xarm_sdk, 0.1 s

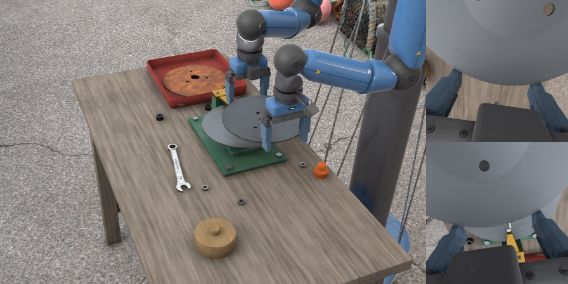R 373 -41 178, -1 -3 -100, 100 -1 0, 94. L 376 194 179, -2 4 -100, -100 1 2, 94. Base. Camera 980 1178 994, -31 -75 -58, -93 38 1
right.set_servo_cartesian([373.0, -40.6, 177.7, -179.7, 1.8, 89.3])
right.set_gripper_position(850)
left.set_servo_cartesian([376.3, 194.3, 179.1, 178.9, 2.0, -90.9])
left.set_gripper_position(850)
base.move(0.0, 0.0, 0.0)

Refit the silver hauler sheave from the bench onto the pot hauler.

right.set_servo_cartesian([378.3, -78.7, 182.4, -179.9, -0.3, 89.4])
right.set_gripper_position(848)
left.set_servo_cartesian([381.4, 135.1, 182.8, 179.5, -0.4, -90.9])
base.move(0.0, -0.1, 0.0)
